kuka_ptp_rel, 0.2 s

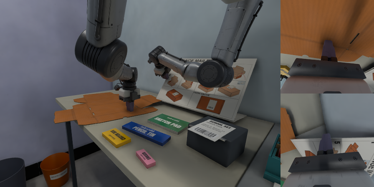R joints 6 -5 7 104 -45 -91 -16, 453 -362 157, 15 -66 -74, -3 -75 66, 0. L joints 33 -5 -63 58 28 -78 47, 455 -77 15, 1 -3 -100, -13 -99 3, 0. Torso joints 498. Base. Camera -85 368 260, 70 -67 -23, -69 -72 1

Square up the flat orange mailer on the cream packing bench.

L: PTP_REL {A1 -0.03, A2 0.29, A3 0.09, A4 0.28, A5 0.06, A6 -0.06, A7 -0.11}
